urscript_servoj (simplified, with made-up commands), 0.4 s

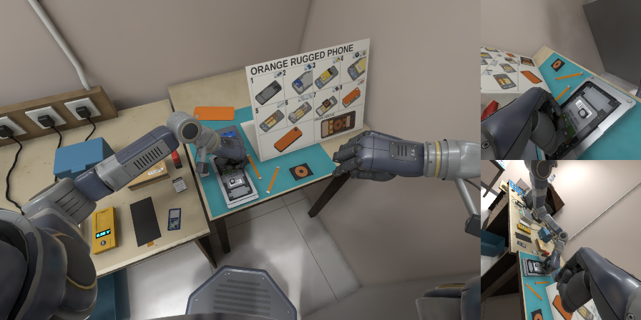R joints 92 69 -81 119 124 -67 -64, 350 -172 221, 23 40 -89, 11 90 43, 0, tips 21 44 80, 17 48 124, 6 43 74, -10 40 66, -22 39 60. L joints 46 51 -85 92 71 -62 -35, 460 65 16, 1 -1 -100, -30 95 -1, 0, tips 18 -36 106, 19 -56 108, 6 -43 68, -10 -40 60, -21 -39 55. Torso joints 555. Base. Head 6 56. Camera 103 7 604, 55 6 -83, 11 -99 0
right: servoj([1.6117, 1.2008, -1.4114, 2.0852, 2.1653, -1.1619, -1.1158])
right: rq_move(255)
right: set_thumb([0.021, 0.044, 0.080])
right: set_index([0.017, 0.048, 0.124])
right: set_middle([0.006, 0.043, 0.074])
right: set_ring([-0.010, 0.040, 0.066])
right: set_little([-0.022, 0.039, 0.060])
left: servoj([0.8057, 0.8947, -1.4900, 1.6009, 1.2458, -1.0896, -0.6029])
left: rq_move(255)
left: set_thumb([0.018, -0.036, 0.106])
left: set_index([0.019, -0.056, 0.108])
left: set_middle([0.006, -0.043, 0.068])
left: set_ring([-0.010, -0.040, 0.060])
left: set_little([-0.021, -0.039, 0.055])
set_torso([0.555])
set_base([0.000, 0.000, 0.0000])
set_head([0.1056, 0.9786])

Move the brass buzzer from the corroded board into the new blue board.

right: set_thumb([0.021, 0.044, 0.081])
right: set_middle([0.006, 0.043, 0.075])
left: servoj([0.8024, 0.9011, -1.4835, 1.6090, 1.2471, -1.0975, -0.5925])
left: set_thumb([0.018, -0.039, 0.105])
left: set_index([0.019, -0.053, 0.106])
left: set_middle([0.006, -0.044, 0.065])
left: set_ring([-0.010, -0.041, 0.058])
left: set_little([-0.021, -0.041, 0.053])
set_base([0.000, 0.000, -0.0002])
set_head([0.1030, 0.9771])
